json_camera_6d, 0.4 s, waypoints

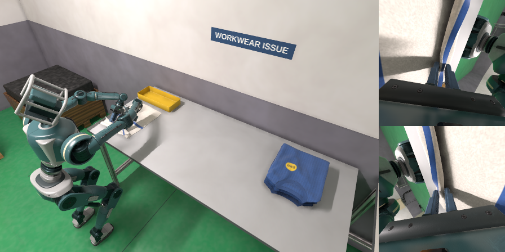R -485 13 1640, -44 90 -3, 38 22 90, 15. L -608 -41 1710, -42 91 -1, -39 -19 -90, 16. Base. Camera 1923, 0 -75 -66
{"right": {"position": [-0.485, 0.013, 1.640], "rotation": [-0.815, -0.380, 0.438, 0.380, 0.220, 0.898], "gripper": 0.015}, "left": {"position": [-0.608, -0.041, 1.710], "rotation": [0.819, 0.378, -0.432, -0.389, -0.188, -0.902], "gripper": 0.016}, "base": [0.000, 0.000, 0.000]}

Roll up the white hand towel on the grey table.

{"right": {"position": [-0.480, 0.004, 1.641], "rotation": [-0.815, -0.382, 0.435, 0.405, 0.162, 0.900], "gripper": 0.028}, "left": {"position": [-0.603, -0.050, 1.710], "rotation": [0.819, 0.379, -0.431, -0.413, -0.134, -0.901], "gripper": 0.028}, "base": [0.000, 0.000, 0.000]}
